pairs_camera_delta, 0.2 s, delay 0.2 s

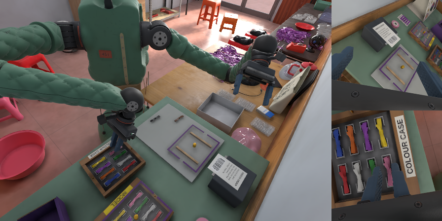R -196 139 688, -38 83 41, -71 -54 44, 18. L 310 -50 644, -32 93 -17, -94 -33 -9, 110. Camera 655, 6 -68 -73

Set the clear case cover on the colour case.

R: position x=+96 y=-25 z=-16 rotation rx=+0.7 ry=-12.3 rz=-12.9 grip=+14 | L: position x=+1 y=+0 z=+1 rotation rx=+0.0 ry=+0.0 rz=+0.1
